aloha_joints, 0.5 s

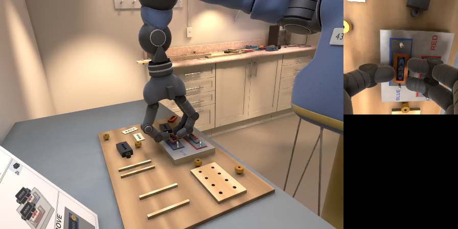R joints 116 40 -118 127 -70 15 -9, 579 -176 47, -9 2 -100, -99 -6 9, 15, tips 0 -20 159, 15 18 160, -15 18 160. Torso joints 607. Camera 749 333 319, -30 -89 -36, -94 34 -6
[2.020, 0.692, -2.052, 2.224, -1.214, 0.254, -0.151, 0.10, 0.000, -0.020, 0.159, 0.015, 0.018, 0.160, -0.015, 0.018, 0.160, 0.607]

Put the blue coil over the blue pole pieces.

[2.024, 0.691, -2.057, 2.246, -1.211, 0.206, -0.132, 0.00, 0.000, -0.014, 0.156, 0.015, 0.014, 0.159, -0.015, 0.014, 0.158, 0.607]
